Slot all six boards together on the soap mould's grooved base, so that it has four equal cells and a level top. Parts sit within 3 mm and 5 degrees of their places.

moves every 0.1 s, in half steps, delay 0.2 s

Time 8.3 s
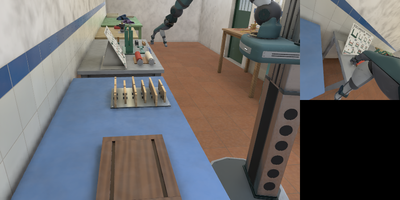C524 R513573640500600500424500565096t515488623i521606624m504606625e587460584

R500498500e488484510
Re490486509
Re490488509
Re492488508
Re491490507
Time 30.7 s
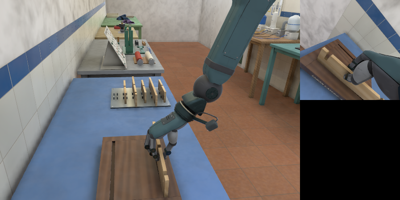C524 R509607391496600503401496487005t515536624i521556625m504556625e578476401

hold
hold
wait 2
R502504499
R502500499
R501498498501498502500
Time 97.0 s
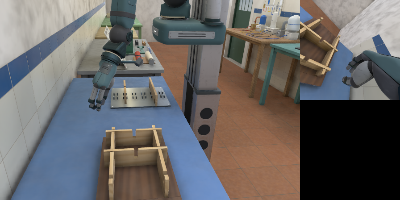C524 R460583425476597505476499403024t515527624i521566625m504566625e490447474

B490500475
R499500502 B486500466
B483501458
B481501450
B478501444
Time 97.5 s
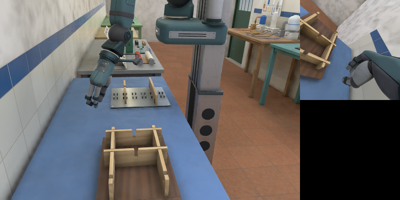C524 R456583433477597507468499405024t515527624i521566625m504566625e490447478

B475501438
R500498500 B473502433
B471502427
R499500502 B469502424
B468502421
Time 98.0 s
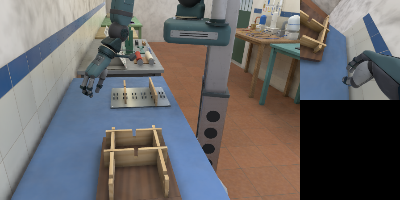C524 R448583454479597512447499415024t515527624i521566625m504566625e491447490

B467503418
B467503416
B466503417
B466503418
B467503418
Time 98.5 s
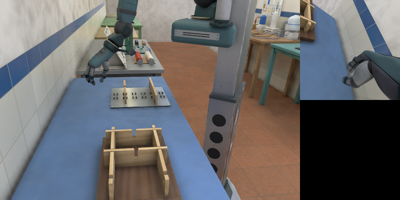C524 R446583482483597518426499432024t515527624i521566625m504566625e498447506

B468503421
B469503424
B471502428
B472502432
B474502437
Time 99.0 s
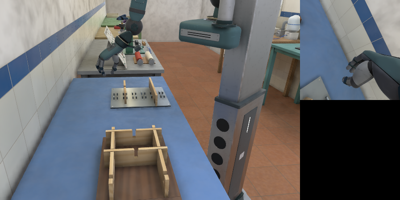C524 R452583511489597522410499457024t515527624i521566625m504566625e509447519

B477502443
R498500501 B480502450
B483501458
R500500500 B486501465
B489501472
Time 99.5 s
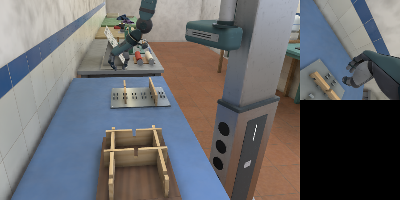C524 R463583533495597524402499480024t515527624i521566625m504566625e520447526

R500500500 B492501479
B496501488
R499500498
hold
hold
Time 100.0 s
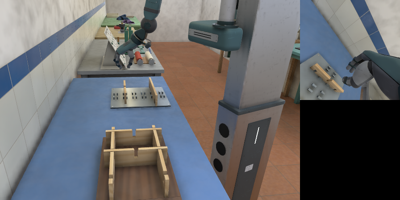C524 R468583539496597524401499488024t515527624i521566625m504566625e524447528

hold
hold
hold
R499540498 B500500500
R501578496
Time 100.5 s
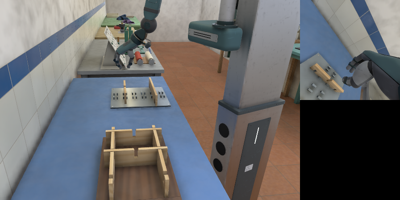C524 R468583539496597524401499488024t515527624i521566625m504566625e524447528

R501596496500498500500
R501586496
R503552495
R501518498
hold
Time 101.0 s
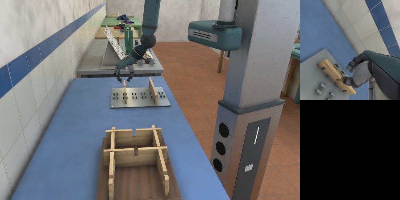C524 R468602538497597524401500487024t515527624i521566625m504567625e515462529

hold
hold
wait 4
R501526496
R502552493
R501558496499500498500
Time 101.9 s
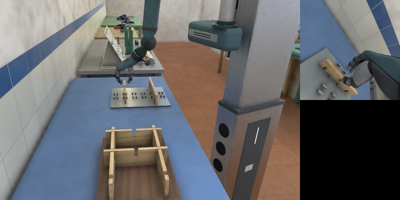C524 R468603538496597524401499487024t515527624i521566625m504567625e514464529

R500548500
R502528499500500500500
hold
hold
Rt500504500i500495500m500495500
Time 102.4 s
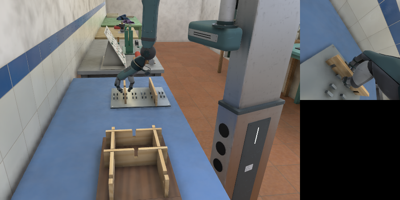C524 R468615537497597524401500487024t515527624i521566625m504567625e510475530

hold
Ri500495500m500495500
Rt500503501i500495500m500495500
Ri500495500m500495500
Rt500504500i500495500m500495500
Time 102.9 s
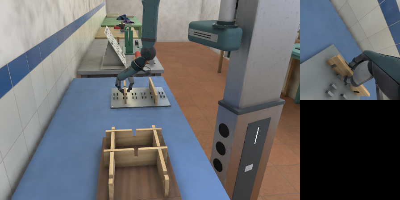C524 R468615537497597524401500487015t515531624i521561625m504561625e510475530

Rt500506500i500495500m500495500
Rt500506500i500494500m500495500
Rt501504499i500497499m500499499
Rt501510496i499494497m500497498
Rt502517493i499490495m500495496
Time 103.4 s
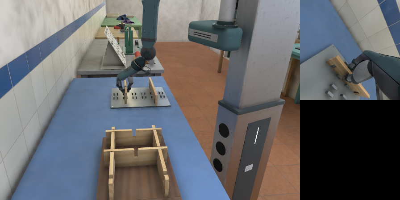C524 R468615537497597524401500487007t515534626i521556626m504556626e510475530

Rt502518493i499489495
Ri499488495m500494497
hold
hold
R500478500
R500458500
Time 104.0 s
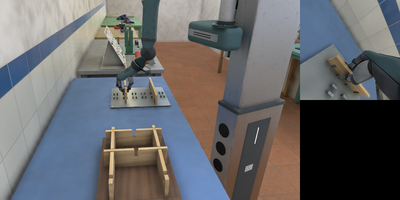C524 R468615537497597524401500487005t515536624i521555625m504556625e510475530

R501446502
R501442502
R500434500
R500428500
R493422496500498500500
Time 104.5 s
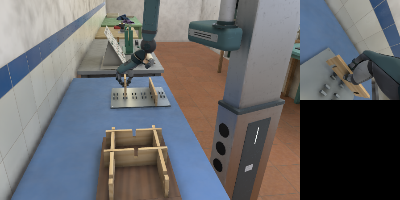C524 R468604537497597524401500487005t515536624i521555625m504556625e514466529

R482422488500496500500
R458436470500492500500
R437458451500488500500
R425480438500484500500
R421492431502482499500
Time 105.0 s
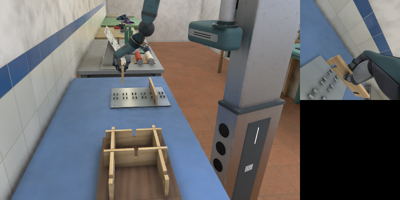C524 R464585534496597524401500484005t515536624i521555625m504556625e522450525

R425498425500482500500
R426500421501484502500
R431500417501484502500
R438500420501484502500
R462498446t501517494
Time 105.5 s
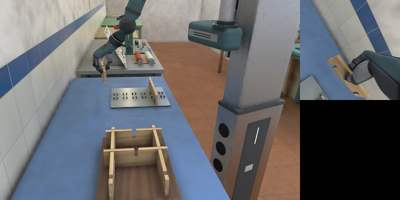C524 R445582518493597524404500470005t515536624i521555625m504556625e518455516

hold
hold
R502500499
R499500498500500500500 B500500501
R500500500 B502500505
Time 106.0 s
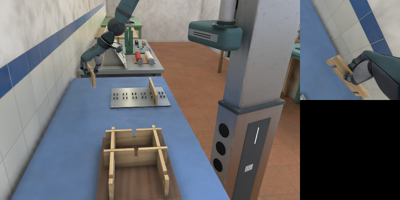C524 R434582505490597523407500462005t514536624i521555625m504556625e516459510

B506500514
B511500524
R500500500 B515500534
R499500498 B519501543
B523501551
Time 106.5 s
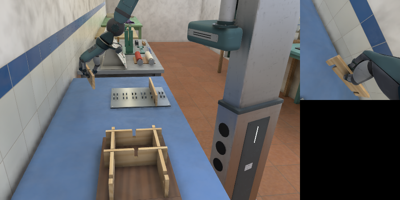C524 R434583502490597523408500460005t514536624i521555625m504556625e514459509

B526501557
B529502564
R500500500 B532502571
B534502575
B535502578
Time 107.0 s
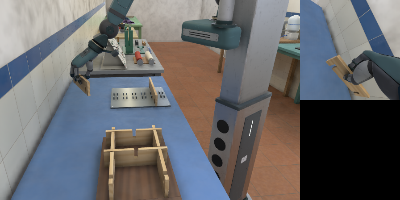C524 R430583478485597520419500442005t514536624i521555625m504556625e508459503

B536503582
B536503583
R501500498 B536503581
B535503578
B534503576
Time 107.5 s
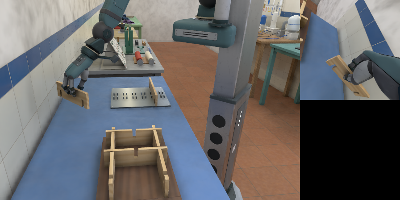C524 R434583446480597515440500420005t514536624i521555625m504556625e501459492

B532502571
R500498500 B530502566
B527502560
B523502553
B519501544
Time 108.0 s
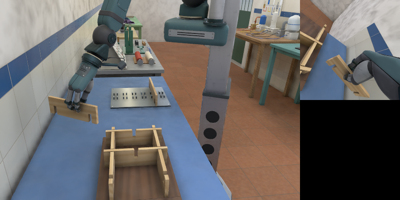C524 R445583417477597509464500407005t514536624i521555625m504556625e497459481

R501500502 B516501535
B512501527
B507501517
R499498502 B503501508
hold
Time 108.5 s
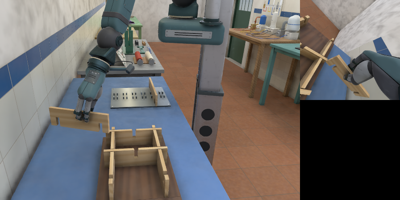C524 R455583404476597505478500402005t514536624i521555625m504556625e496459474

hold
hold
R530500473500494500500 B500500500
R559500444500486500500
R575500433502482499500
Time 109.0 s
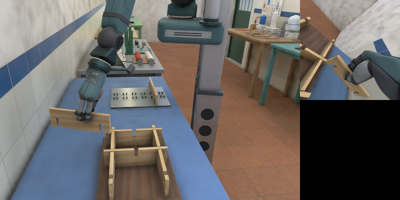C524 R456583403476597505480500402005t514536624i521555625m504556625e496459473

R579500434502484499500
R580498438499484498500
R583498442500484500500
R586498443500484500500
R587500447500484500500
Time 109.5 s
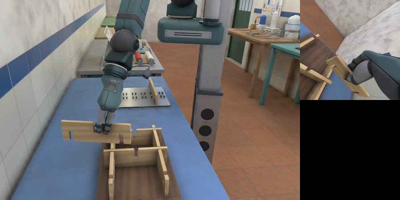C524 R473583387476597502493501400005t514536624i521555625m504556625e505463467

R588502451500484500500
R585506456500486500500
R569520464500488500500
R548538478500492500500t501516494m501493497
R524542489
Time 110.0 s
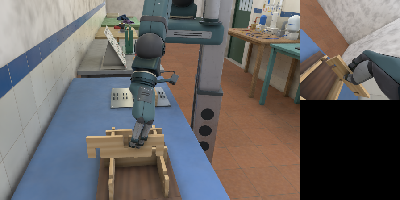C524 R493583374476597499507501400005t514536624i521555625m504556625e516468461

R509534495
R504518499
R502506501
hold
R499498502500500500500
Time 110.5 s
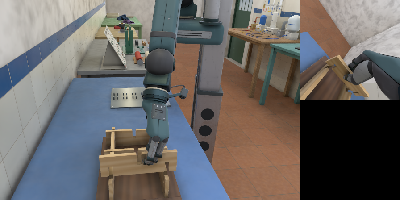C524 R502592369476597499512501401005t514536624i521555625m504556625e519476458

hold
R500500500
hold
hold
R498500501
R496504501
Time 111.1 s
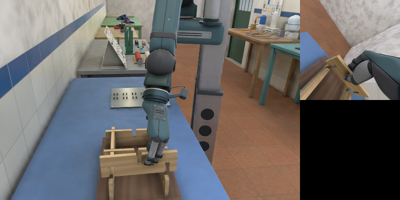C524 R502592369476597498512501401005t514536624i521555625m504556625e519476458

R499510502
R501516502
R500512500
hold
hold
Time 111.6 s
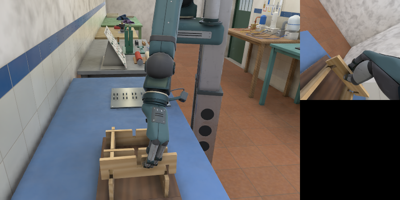C524 R502595370476597499512501401005t514536624i521555625m504556625e518477458

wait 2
R499508502
R499518502
R498522501
R500522500
R501522502
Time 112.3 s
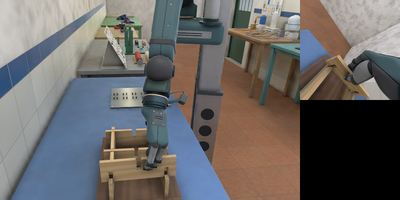C524 R501597370476597498512501401005t514536624i521555625m504556625e518479457

R501520502498502501500
R501512502
R500504500500500500500
hold
hold
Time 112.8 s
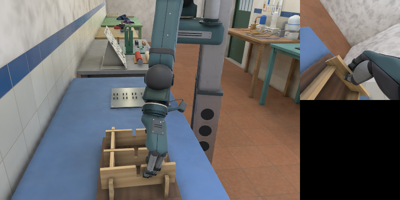C524 R501602370476597498511501401005t514536624i521555625m504556625e518484456

hold
R500512500
R500526500
R501532502
R500528500
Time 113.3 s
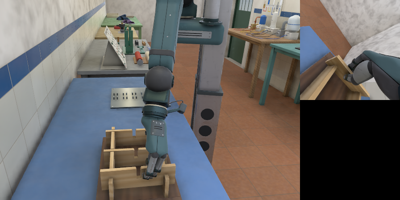C524 R501603369476597498512501401005t514536624i521555625m504556625e518485456

R501518502
hold
R501502502
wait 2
Rt501508498i500494498m500496499
Rt501500500i500499500m500499500
Rt500498500i500502500m500502500
Rt500496500i500504500m500504500
Rt500495500i500507500m500507500
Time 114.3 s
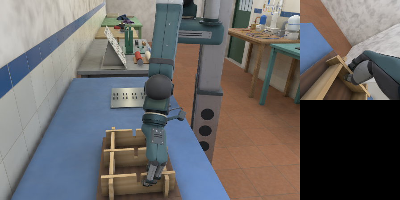C524 R501608370476597498512501401006t514535624i521556625m504556626e518490456

R500500500i500507500m500506500
Rt501499500i500504500
hold
R500488500t501498500i500503500m500503500
R500470500
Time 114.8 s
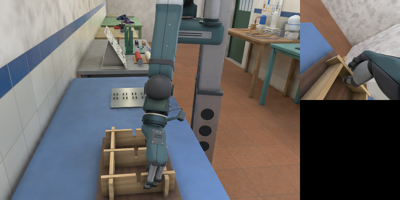C524 R501609370476597498512501401019t514529624i521563625m504563626e518490456

R500452500
R500444500
R499438504500502500500
R497430511499502498500
R493428527499504498500
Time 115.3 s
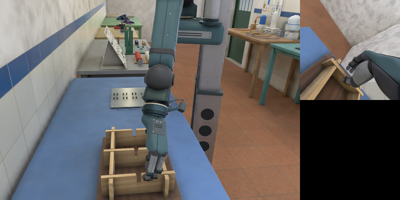C524 R501600370476597498512501401024t515528624i521566625m504566626e518482457

R487434551501508498500
R482450576501512496500
R479474595500514494500
R479492605500516494500
R482498607500516494500
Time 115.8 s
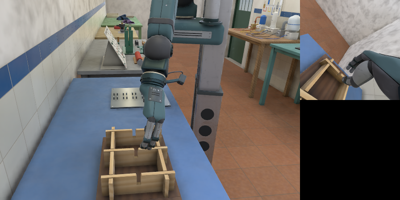C524 R499584380478598499506500400024t515528624i521566625m504566626e517463463

R484500606500516494500
R486502608500516494500
R489502609500516494500
R493500608500516494500
R495500607500516494500
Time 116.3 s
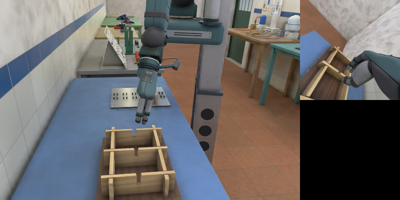C524 R496582405483599500493499400024t515528624i521566625m504566626e514450472

R497500609500516494500
R499500585501514496500
R499500542
hold
R498502499
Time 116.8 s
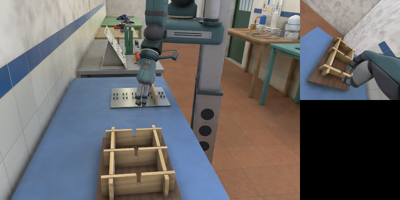C524 R496582435489599501477499403024t515528624i521566625m504566626e510443478

hold
B497500500
B489500500
B476500500
B464500500
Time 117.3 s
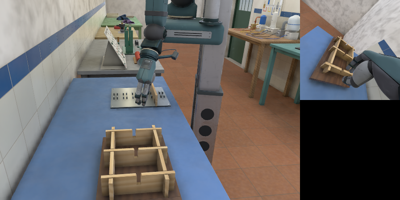C524 R496583437490599502476499403024t515527624i521566625m504566626e510443478

B453500500
B445500500
B439500500
B436500500
B435500500
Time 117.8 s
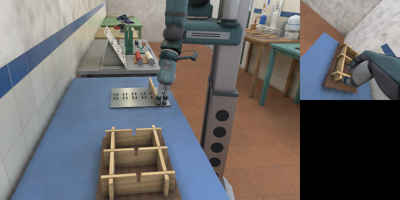C524 R512583434490599502476500403024t515527624i521566625m504566626e530443476

B436500500
B440500500
B446500500
B456500499
B467500499
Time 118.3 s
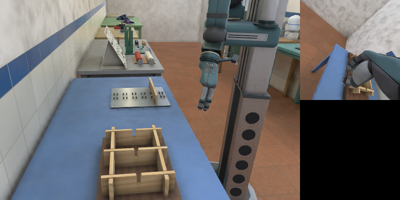C524 R549583429489599502476500403024t515527624i521566625m504566626e564443471

B479500500
B491500500
B499500496
B501500488
B501500478
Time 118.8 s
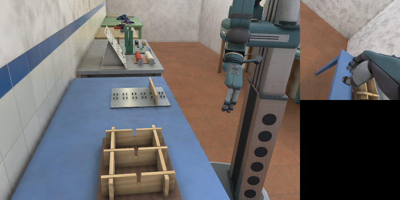C524 R565583427489599502476499403024t515527624i521566625m504566626e579443469

B500500469
R501498502 B500500461
B500500454
B500500447
B500500440
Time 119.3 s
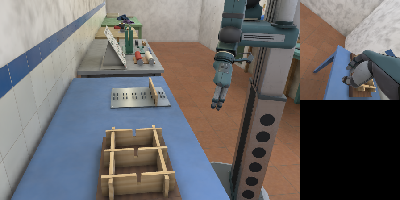C524 R556583432490599503468500405024t515527624i521566625m504566626e574443473

R500500500 B500500434
B500500429
B500500425
B500500422
R501500502 B500500419
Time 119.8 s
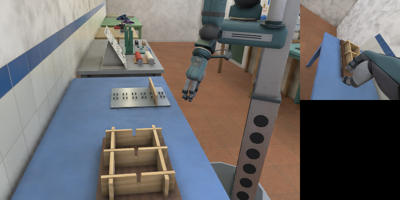C524 R536583449491599505447500415024t515527624i521566625m504566626e563443484

B500500417
B500500416
B500500416
B500500417
B500500419
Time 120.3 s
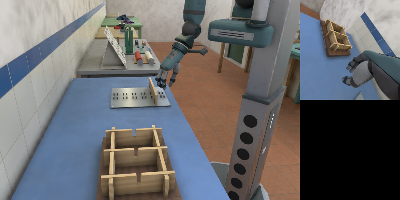C524 R516583477493599508424500435024t515527624i521566625m504566626e552443503

B500500422
B500500426
B500500431
B500500435
B500500441
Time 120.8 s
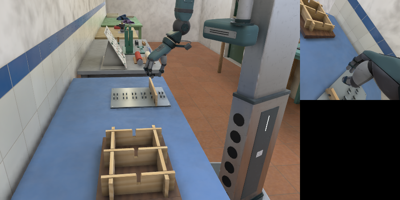C524 R507583506495599510409500457024t515527624i521566625m504566626e548443523

B500500448
B500500456
B500500464
R499500498 B500500472
B500500480
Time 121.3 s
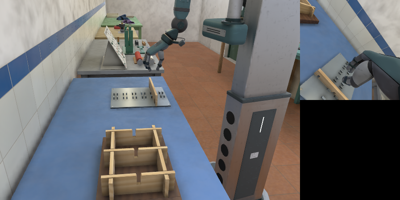C524 R505583531497599510402500478024t515527624i521566625m504566626e549443538

B500500489
hold
hold
hold
R501540502 B500500500
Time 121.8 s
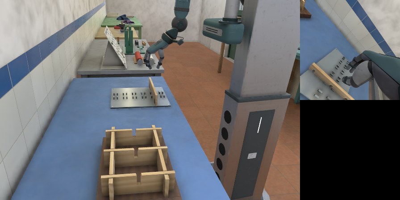C524 R505583540498599511401500486024t515527624i521566625m504566626e549443542

R501578504
R502594506
R502586506500502500500
R503552503
R502518501
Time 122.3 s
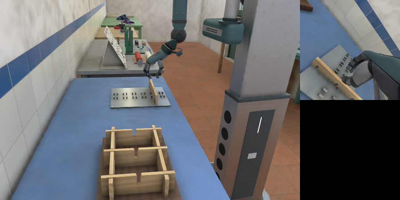C524 R505598541498599511401500487024t515527624i521566625m504566626e541455543

hold
hold
hold
R501526502
R501552502
R501558502
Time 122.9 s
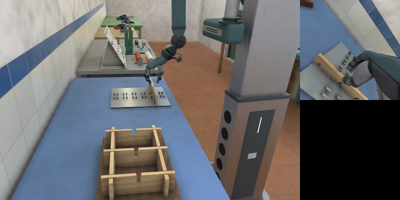C524 R505603541498599511401500487024t515527624i521566625m504566626e537462543

R500548500
R502528499
R502510499
hold
Rt500505500i500495500m500494500
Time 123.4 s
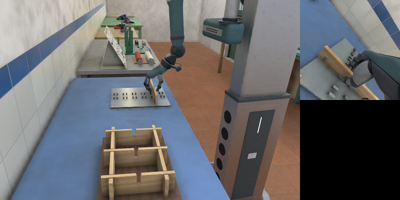C524 R506615541499599511401500487024t515527624i521566625m504566626e533474543

hold
Rt500505500i500495500m500494500
Rt500504500i500495500m500494500
Rt500504500i500495500m500494500
Rt500504500i500494500m500494500
